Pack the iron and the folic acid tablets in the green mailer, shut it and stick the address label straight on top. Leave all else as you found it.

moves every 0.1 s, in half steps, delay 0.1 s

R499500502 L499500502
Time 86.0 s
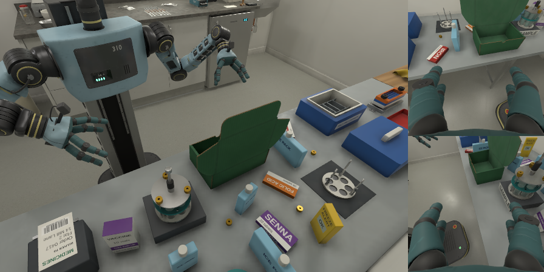C543 R426610363577558526528507404112t519434631i519566631m481566631r481434631e319614370 L531612461520557421403498475112t519566631i519434631m481434631r481566631e467633523

R499490502 L499492495500502500500
R499474502 L499478486503504499500
R500446500 L500458472504508500500
R500420500 L500442461505512499500
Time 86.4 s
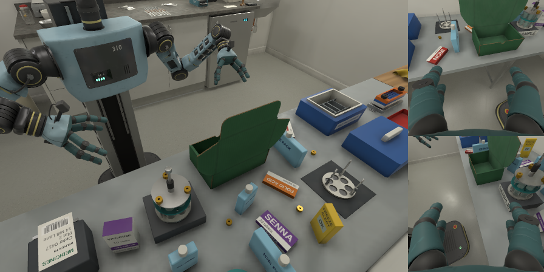C543 R426608363577558526528507404112t519434631i519566631m481566631r481434631e319613369 L531610460519558421403499476112t519566631i519434631m481434631r481566631e469632523

R498398499 L499436458504514500500
R497384501 L499442462504514500500
R499378502 L499460474
R499380502 L498478487
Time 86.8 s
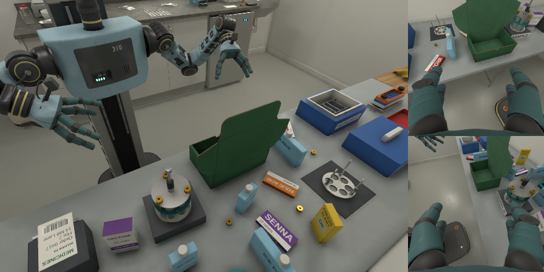C543 R426591363577558526527507404112t519434631i519566631m481566631r481434631e321604361 L531601453513561422401499483112t519566631i519434631m481434631r481566631e482626525

R499396502
R496418502
R497448501
R499474502
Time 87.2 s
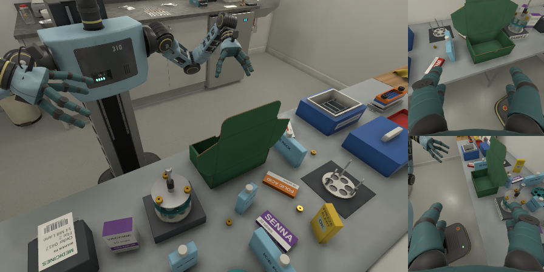C543 R425575363577558526527507404112t519434631i519566631m481566631r481434631e322590355 L531599452512561422401499484112t519566631i519434631m481434631r481566631e485624525

hold
R499496502
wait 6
R496498502 L496498502 B500501500
B502508497
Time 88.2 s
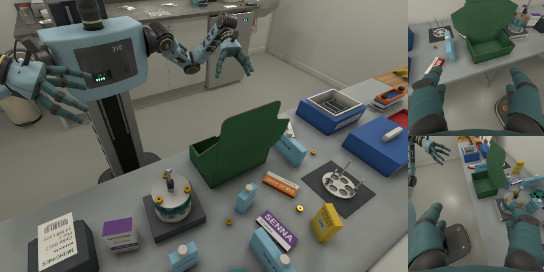C543 R426573363577558526528507404112t519434631i519566631m481566631r481434631e323589353 L531599452512561422401499484112t519566631i519434631m481434631r481566631e485624525

B505519492
B509533487
L510504506 B512544482
B514554479
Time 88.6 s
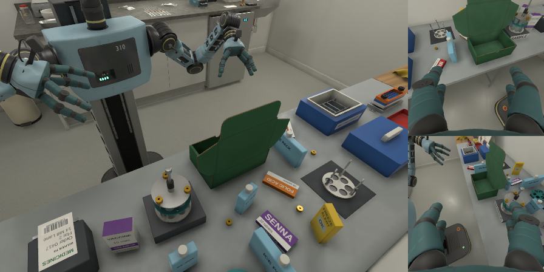C543 R428573365578557525526507404112t519434631i519566631m481566631r481434631e328589358 L536598452511561421401500486112t519566631i519434631m481434631r481566631e492624526

B516560476
B517564475
B518563474
B517561476
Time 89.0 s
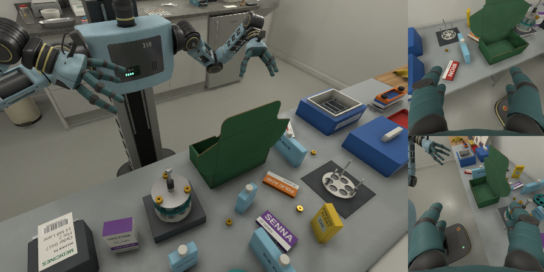C543 R446573373579558520519507402112t519434631i519566631m481566631r481434631e344589372 L559599453505561421400499493112t519566631i519434631m481434631r481566631e519624529

B515555478
B512547482
B509535486
B506523491
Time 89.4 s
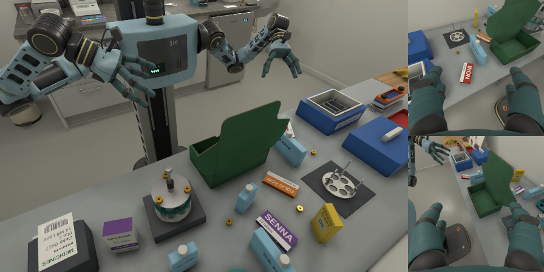C543 R464573380580558515513507401112t519434631i519566631m481566631r481434631e360589385 L581599452500561421400499499112t519566631i519434631m481434631r481566631e545624531

hold
R491502499
hold
hold
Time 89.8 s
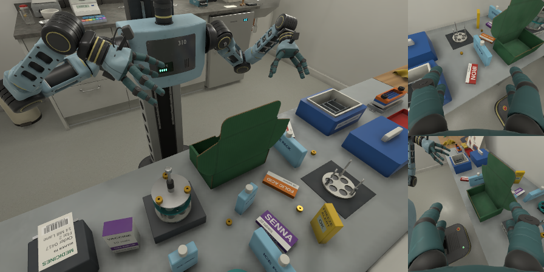C543 R467572381581558513511507401112t519434631i519566631m481566631r481434631e364589389 L586599452499561421400499501112t519566631i519434631m481434631r481566631e552624531

hold
hold
hold
hold
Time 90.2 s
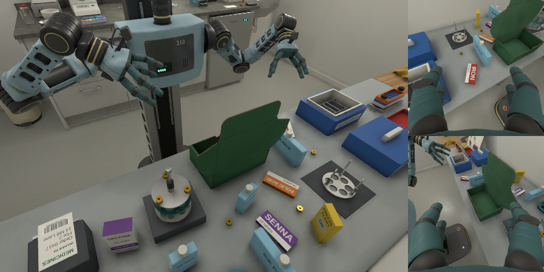C543 R467573381581558513511507401112t519434631i519566631m481566631r481434631e365589388 L586599452499561421400499501112t519566631i519434631m481434631r481566631e552624531

hold
L500512493t500488500i500512500m500512500r500488500
L504530481500502500500
L507554463503506499500t500489500i500511500m500511500r500489500
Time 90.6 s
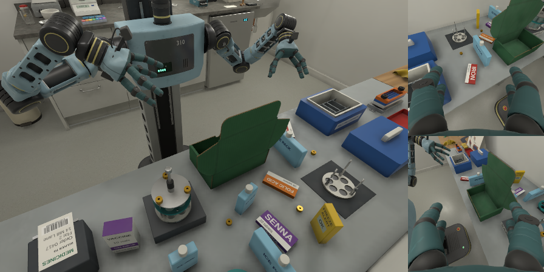C543 R467573381581558513511507401112t519434631i519566631m481566631r481434631e365589388 L586599451499561421400499501112t519564631i519436631m481436631r481564631e552624531

L511574449503508499500t500489499i500510499m500510499r500490499
L512590438504508498500t500495500i500503500m500503500r500497500
L513600434503508499500t500493501i500511501m500511501r500489501
L511600433504508498500t500496500i500504500m500504500r500496500
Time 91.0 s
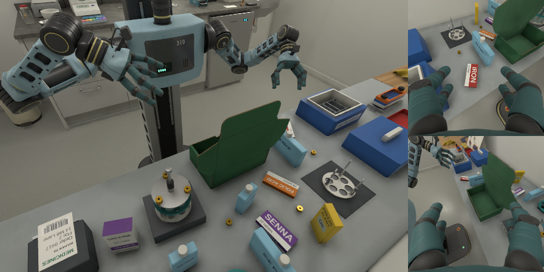C543 R467573381581558513511507401112t519434631i519566631m481566631r481434631e365589388 L588610443496562422400499505084t519549631i519449631m481449631r481551631e551625530

L512596435504508498500i500504500m500504500r500496500
L509578448504506498500i500502500m500502500r500498500
L507558463503506499500t500488500i500518499m500518499r500482499
L503534479t500499500i500500499m500500499r500500499
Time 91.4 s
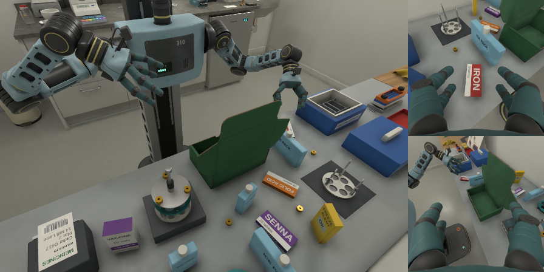C543 R467573381581558513511507401112t519434631i519566631m481566631r481434631e365589388 L590627432492564423400499510075t519545631i519454632m481454632r481546632e552627527

Lt500502500i500498499m500498499r500502499
hold
hold
hold
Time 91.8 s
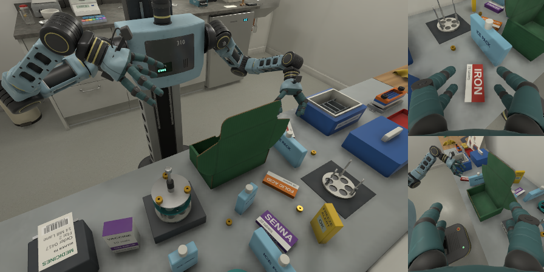C543 R467573381581558513511507401112t519434631i519566631m481566631r481434631e365589388 L590631430491564424401499511071t519544631i519456631m481456631r481544631e552627526

hold
L500510493t500498500i500504500m500504500r500496500
L499522486t500495500i500509500m500509500r500491500
L499540474t500499500i500503500m500503500r500497500
L497550468t500495500i500508500m500508500r500492500
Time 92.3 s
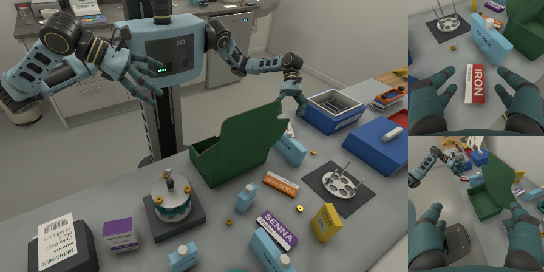C543 R467573381581558513511507401112t519434631i519566631m481566631r481434631e365589388 L591632428491564424401499511069t519543631i519458631m481458631r481542631e552627526

L496552470t500499500i500499500m500499500r500501500
L498548480499498497500
L497542489t500501500i500497500m500497500r500503500
L497536494
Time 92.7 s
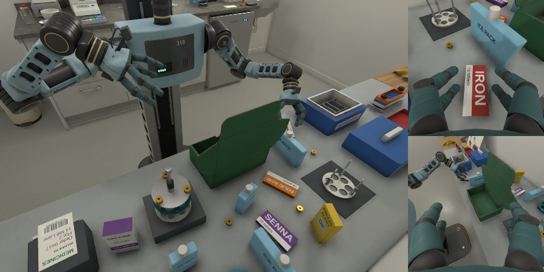C543 R467573381581558513511507401112t519434631i519566631m481566631r481434631e365589388 L590641423491564424401500511063t519540631i519461631m481461631r481539631e552629524

L498522496
hold
hold
Lt500494500i500506500m500506500r500494500
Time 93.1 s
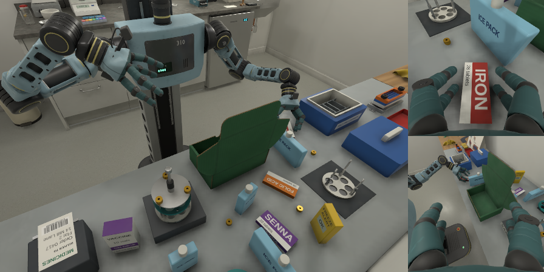C543 R467573381581558513511507401112t519434631i519566631m481566631r481434631e365589388 L590646422492564424401500510065t519541631i519460631m481460631r481540631e550630523

Lt500488500i500512500m500512500r500488500
Lt500488500i500512500m500512500r500488500
Lt500498500i500504500m500504500r500496500
Lt500496499i500509499m500509499r500491499
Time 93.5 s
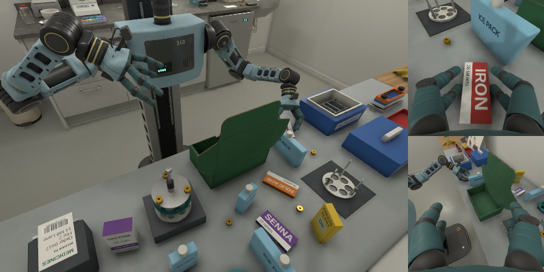C543 R467573381581558513511507401112t519434631i519566631m481566631r481434631e365589388 L590646422492564424401500510047t519531631i519468631m481468631r481532631e550630523

Lt500493498i500512497m500514497r500486497
hold
Li500508498
hold
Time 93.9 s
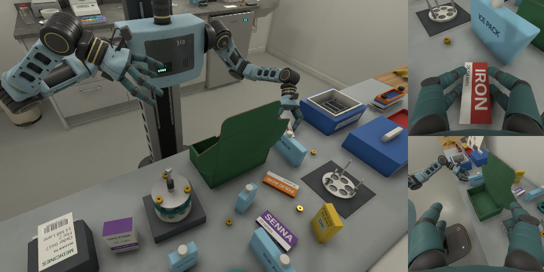C543 R467573381581558513511507401112t519434631i519566631m481566631r481434631e365589388 L590646422492564424401500510030t519525630i519478629m481470631r481530631e550630523

Lt500504501i500492502m500503500r500497500
Lt500504502i500491503m500504501r500496501
Lm500505500r500495500
Lm500506500r500494500
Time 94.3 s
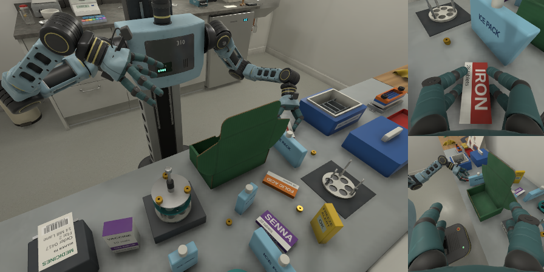C543 R467573381581558513511507401112t519434631i519566631m481566631r481434631e365589388 L590646422492564424401500510034t519526630i519476630m481469631r481531631e550630523

Lm500507499r500493499
hold
L499490502m500508499r500492499
L499472502m500509499r500491499
L498448503
L495426504500502500500m500510498r500490498
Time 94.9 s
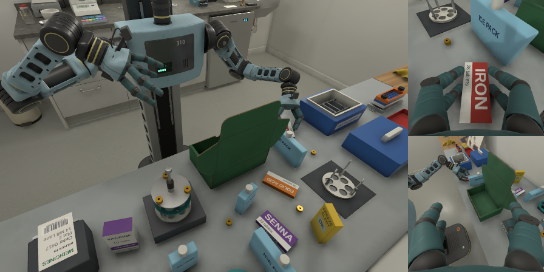C543 R467573381581558513511507401112t519434631i519566631m481566631r481434631e365589388 L590644422492564424401500510039t519528631i519473631m481469632r481531632e551630523

L487406506
L478388510500504500500m500511498r500489498
L470376515500506500500
L464370519500508500500m500512498r500488498
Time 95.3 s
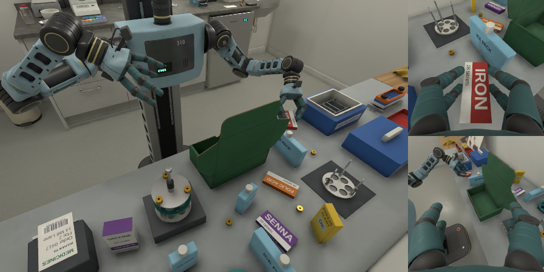C543 R467573381581558513511507401112t519434631i519566631m481566631r481434631e365589388 L589630423492564424401501511039t519527631i519473631m481469632r481531632e555627523

L461368517500510500500m500512497r500488497
L455370514500512500500m500513497r500487497e556444486
L443380499500516500500
L425396482500524500500m500514497r500486497
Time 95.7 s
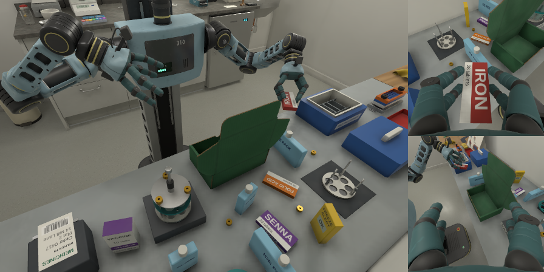C543 R467573381581558513511507401112t519434631i519566631m481566631r481434631e365589388 L582608426488565425401501516039t519527631i519473631m481470632r481530632e563620522

L407428461503532499500
L398464441503538499500m500515497r500485497
L396500429503540499500m500515496r500485496
L399528423503540499500m500516496r500484496
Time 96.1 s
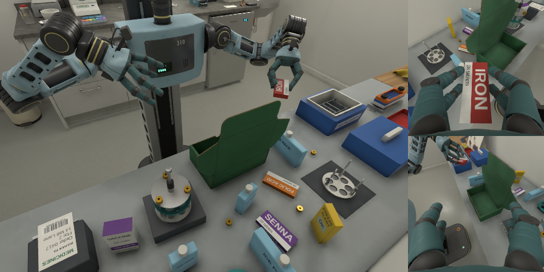C543 R467573381581558513511507401112t519434631i519566631m481566631r481434631e365589388 L568595420477566429405501531039t519527631i519473631m481470632r481530632e574607518

L404544422500538500500e526478434
L405550420500538500500m500517496r500483496e513522401
L404552418500538500500
L401552416501540498500
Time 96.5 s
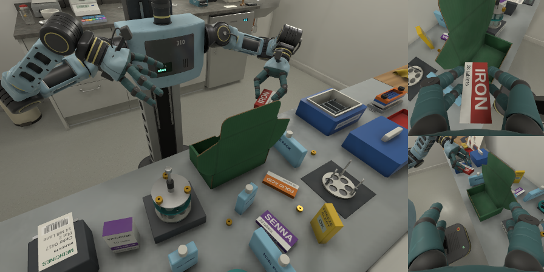C543 R467573381581558513511507401112t519434631i519566631m481566631r481434631e364589388 L552601407463568437414501551039t519527631i519473631m481470631r481530631e579600508

L399552415502540497500m500518495r500482495
L398552416502540497500r500481495
L400552417502538497500m500519495
L403550419501536498500
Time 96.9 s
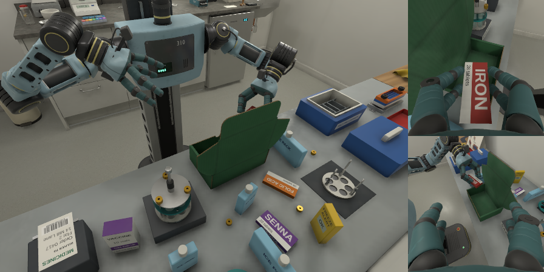C543 R467573381581558513511507401112t519434631i519566631m481566631r481434631e364588388 L536609392450569448428501569039t519527631i519473631m481470631r481530631e577609487

L415544431501532498500m500520495r500480495
L432536445501526498500
L454524464501518498500m500520494r500479494
L474512481m500521494
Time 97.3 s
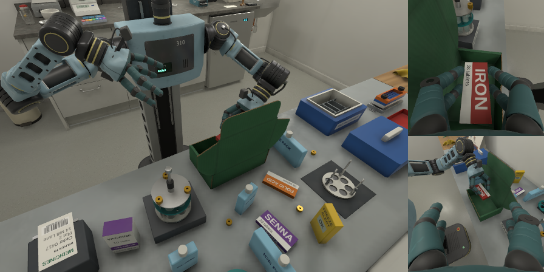C543 R467573381581558513511507401112t519434631i519566631m481566631r481434631e364588388 L522617380442571460443500582039t519527631i519473631m481470631r481530631e570612469

hold
Lm500522494r500478494
hold
hold
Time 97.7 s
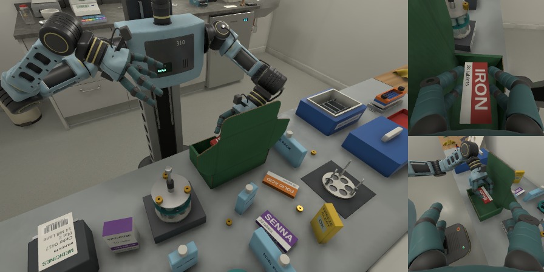C543 R467573381581558513511507401112t519434631i519566631m481566631r481434631e364589389 L519619377441571462446500584039t519527631i519473631m481470631r481530631e568612465

L499514502m500523494r500477494
L499532502r500476493
L498558503m500523493
L498576503m500524493
L496588502r500475493
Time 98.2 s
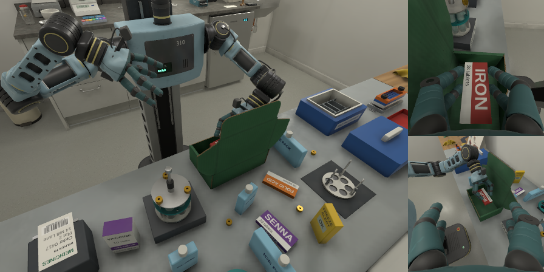C543 R467573381581557513511507401112t519434631i519566631m481566631r481434631e364589389 L519623377441571462446500584039t519527631i519473631m481470631r481530631e567614467

L497586501m500525493r500475492
L496574502
L498558503r500474492
L500544504
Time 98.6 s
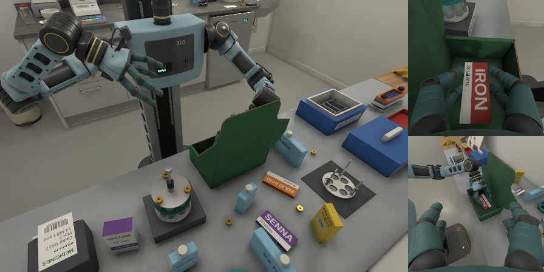C543 R467573381581558513511507401112t519434631i519566631m481566631r481434631e364589389 L518637377440571462446500584039t519527631i519473631m481470631r481530631e565619470

L501534503t500506500i500494500m500520494r500480494
L501522503t500514500i500486500m500512497r500488497
Lm500510497r500490497
Lm500508497r500492497
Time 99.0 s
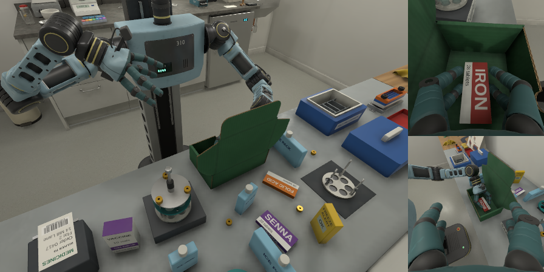C543 R467573381581558513511507401112t519434631i519566631m481566631r481434631e364589389 L518644377440571462446500584048t519533632i519468631m481470631r481530631e564621472

L501500503m500506498r500494498
Lm500504499r500496499
Lm500502500r500497499
Lm500501500r500499500
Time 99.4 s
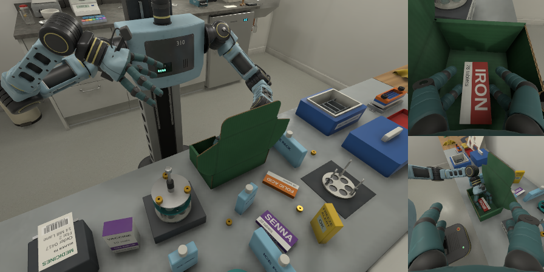C543 R467573381581557513511507401112t519434631i519566631m481566631r481434631e364589389 L518645377441571462446500584066t519541631i519459631m481469630r481531630e564621472

Lm500499500r500501500
Lm500497500r500503500
Lm500496500r500504500
Lm500494501r500506501
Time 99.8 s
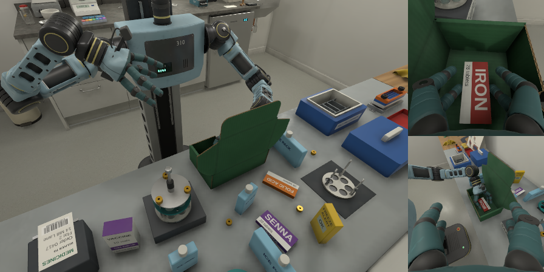C543 R467573381581557513511507401112t519434631i519566631m481566631r481434631e364589388 L518645377441571462446500584066t519541631i519459631m481467631r481532630e564621472

Lm500493501r500507501
hold
Lm500496500r500504500
hold
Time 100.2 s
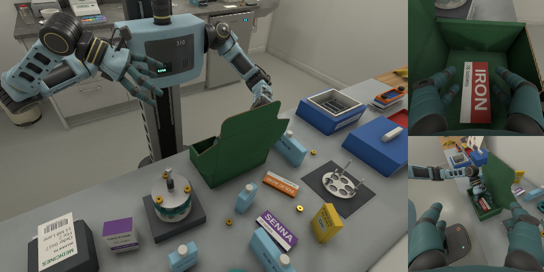C543 R467573381581557513511507401112t519434631i519566631m481566631r481434631e364589388 L518645377441571462446500584066t519541631i519459631m481461631r481539631e564621472

hold
L499482502
L499462502
L500430500
L502408504
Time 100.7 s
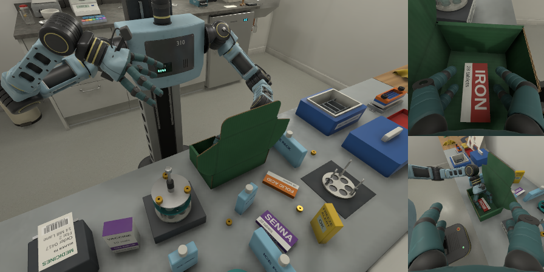C543 R467573381581558513511507401112t519434631i519566631m481566631r481434631e364589388 L518642377441571462446500584066t519541631i519459631m481459631r481541631e564621472

L509392512497496501500
L521390524496490502500
L543404545494478506500
L563424564493468508500
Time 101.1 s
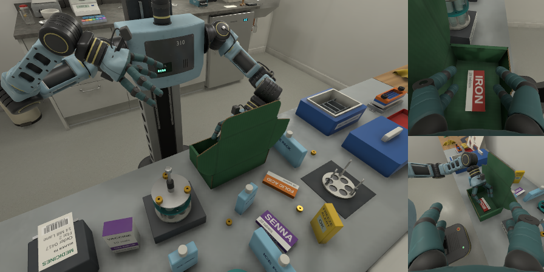C543 R467573381581557513512507401112t519434631i519566631m481566631r481434631e364589389 L519626378442571460444501583066t519541631i519459631m481459631r481541631e567616470

L579444580492462509500
L586454584491458508500e542472635
L589458586492458509500
L593460583493456508500t500506500i500494500m500494500r500507500
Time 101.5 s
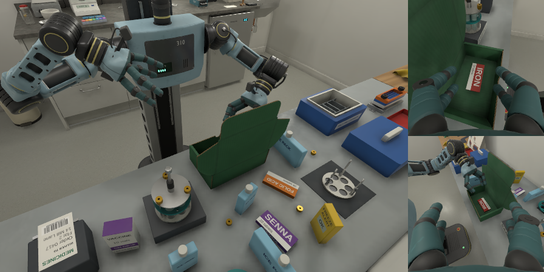C543 R467573381581557513512507401112t519434631i519566631m481566631r481434631e364589389 L531615390448566445428502570066t519541631i519459631m481459631r481541631e574613487

L597460581496458507500t500518500i500482500m500482500r500518500
L599460577498458503500t500524500i500476500m500476500r500524500e507420636
L600460571501460503500r500519500e494438612
L600460567504462500500e481482577
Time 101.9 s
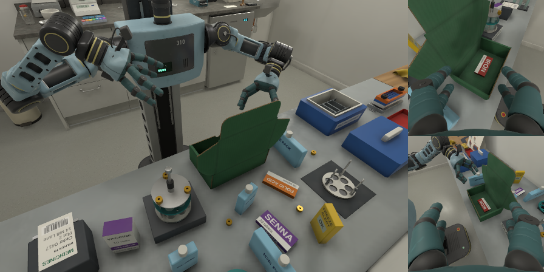C543 R467573381581557513512507401112t519434631i519566631m481566631r481434631e364588389 L547608403461562432413500549095t519557632i519445632m481445632r481555632e578602511

L605460562507464500500r500504499e478512547
L611462559510464499500
L615462557511464497500
L616462555514464496500
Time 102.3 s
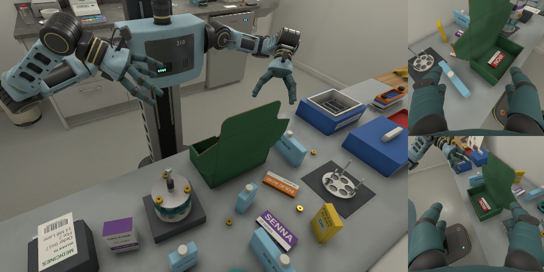C543 R467573381581557513512507401112t519434631i519566631m481566631r481434631e364589388 L565601414476564427405499530112t519566631i519434631m481434631r481565631e574601522

L616462555514464496500
L615462552514464496500
L612464550514466496500
L604466548514468496500
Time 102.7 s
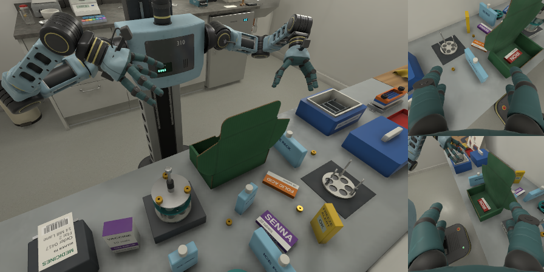C543 R467573381581557513512507401112t519434631i519566631m481566631r481434631e365589388 L584595423492569428401499510112t519566631i519434631m481434631r481566631e574601523

L587472541511472497500
L565478531508478498500
L538488517
hold
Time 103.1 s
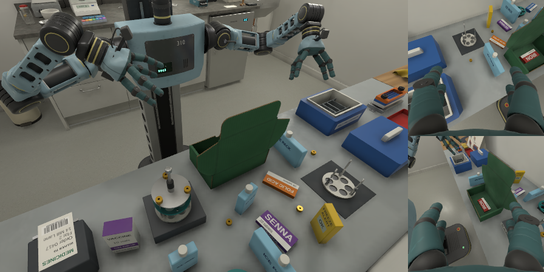C543 R467573381581558513511507401112t519434631i519566631m481566631r481434631e365589388 L600590430504574432400500494112t519566631i519434631m481434631r481566631e575597523

L504498505
hold
hold
hold
B500502497
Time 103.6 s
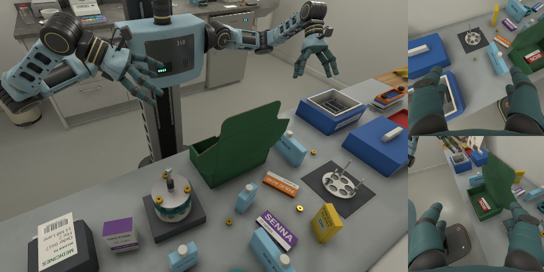C543 R467573381581558513511507401112t519434631i519566631m481566631r481434631e365589388 L602589432506574433400500491112t519566631i519434631m481434631r481566631e575596524

B498508489
B497516477
B495526464
B494534452
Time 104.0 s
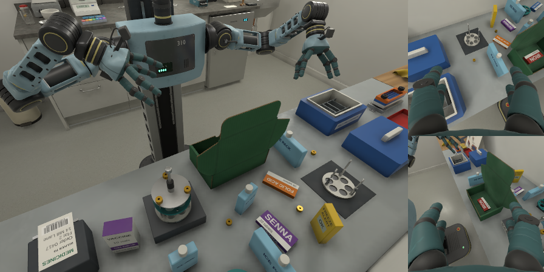C543 R465573382581557511509507401112t519434631i519566631m481566631r481434631e364589393 L602589429504574433400500494112t519566631i519434631m481434631r481566631e579596522

B493542441
B493547433
B493552427
B493555422
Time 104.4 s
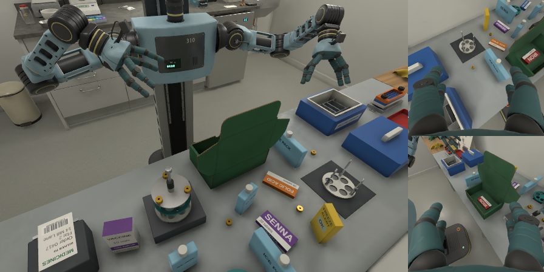C543 R463573392582557498493507401112t519434631i519566631m481566631r481434631e364589419 L605589416493574433401500510112t519566631i519434631m481434631r481566631e597596512

B493558419
B492558418
B492557420
B493554423
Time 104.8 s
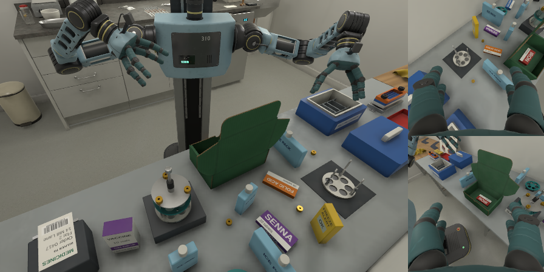C543 R462573406579557479470507405112t519434631i519566631m481566631r481434631e372589454 L606589397478574437405500533112t519566631i519434631m481434631r481566631e620595492

B493550429
B493544437
B494537447
B495530457
